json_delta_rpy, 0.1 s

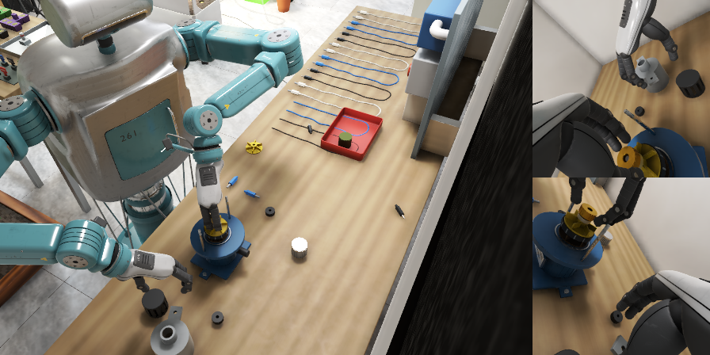R 531 -216 113, 0 0 -100, 65 76 0, 67, tips 15 6 124, 21 88 126, 4 88 125. L 490 -43 155, 0 1 -100, -82 57 0, 32, tips 15 -23 124, 21 -70 125, 4 -70 125. Camera 1016 -354 920, -50 46 -73, 70 71 -3

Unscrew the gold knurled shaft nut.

{"left": {"position": {"x": -0.7, "y": 1.2, "z": 0.4}, "rotation": {"roll": 0.0, "pitch": 0.1, "yaw": -10.0}, "grip": 0.34}}
